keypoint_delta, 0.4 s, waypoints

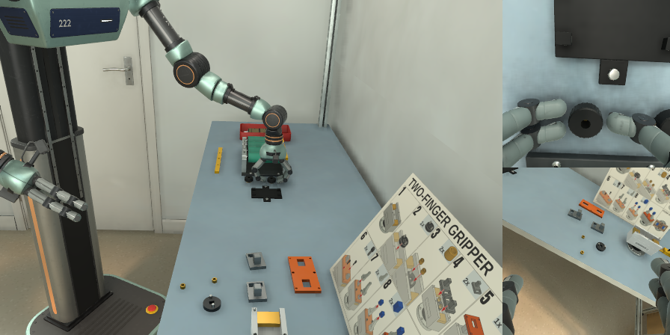R -333 403 687, 83 56 7, 35 -41 -84, 126, tips 0 -75 146, 12 74 147, -12 74 147. L 90 603 1239, 0 100 0, -100 0 -1, 36, tips 0 27 130, 12 -26 130, -12 -26 131. Base. Camera 1406, 1 41 91, 100 -3 0

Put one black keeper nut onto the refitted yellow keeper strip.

R500500500 L500500500514500500488500500t500493500i500507500m500507500 B500500500
